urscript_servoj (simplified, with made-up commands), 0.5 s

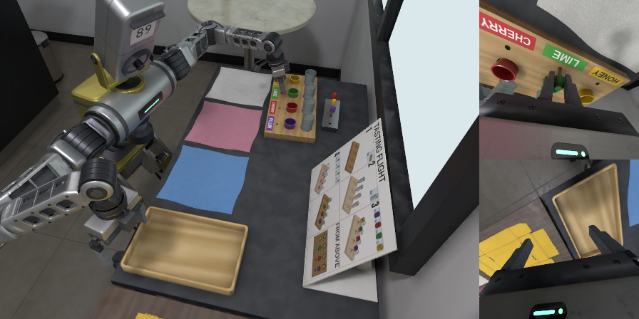R joints 146 84 -115 116 -70 115 -144, 305 -381 982, 0 0 -100, 0 100 0, 110. L joints 119 101 -112 108 77 -85 36, 357 527 839, 25 14 -96, -47 88 0, 19. Torso joints 272. Base. Camera 697 -627 1665, -28 62 -73, 90 43 1
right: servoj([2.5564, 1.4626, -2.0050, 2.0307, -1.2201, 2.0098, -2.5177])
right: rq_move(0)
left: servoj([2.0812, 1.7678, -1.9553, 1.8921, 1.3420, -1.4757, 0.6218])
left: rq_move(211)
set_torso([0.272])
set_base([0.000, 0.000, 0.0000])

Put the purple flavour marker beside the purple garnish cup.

left: rq_move(172)
set_base([0.000, 0.000, 0.0002])
